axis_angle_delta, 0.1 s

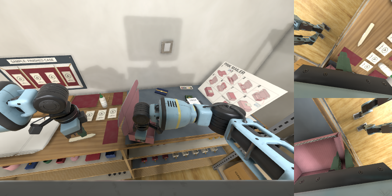R 366 21 63, 0 0 -100, -99 17 0, 12. L 327 279 183, 1 0 -100, 87 50 1, 0. Base. Head 0 41. Camera 106 0 584, 75 0 -66, 0 -100 0

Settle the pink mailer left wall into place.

right position: 1.0 3.9 0.0; rotation: 0.02 -0.02 -1.00 21.5; gripper: 0.0
left position: 0.0 0.0 -0.1; rotation: -0.18 0.73 -0.66 0.1
base: 0.0 0.0 0.0
